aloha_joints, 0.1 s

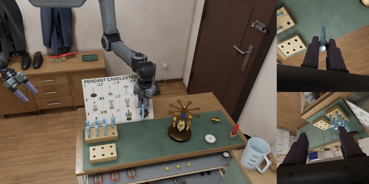R joints 12 55 -52 111 -37 -17 36, 349 -147 299, 21 57 -79, -94 34 0, 60. L joints 6 0 32 93 -13 -99 -46, 414 433 288, 0 -2 -100, 45 89 -2, 19. Torso joints 772. Base. Camera 1217 373 1016, -78 3 -63, 3 100 2
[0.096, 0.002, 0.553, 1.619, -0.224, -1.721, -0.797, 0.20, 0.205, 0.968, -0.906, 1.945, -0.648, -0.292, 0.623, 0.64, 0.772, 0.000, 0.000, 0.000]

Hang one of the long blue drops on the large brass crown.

[0.183, 0.075, 0.647, 1.562, -0.232, -1.766, -0.853, 0.10, 0.205, 0.968, -0.906, 1.945, -0.649, -0.293, 0.624, 0.64, 0.772, 0.000, 0.000, 0.000]
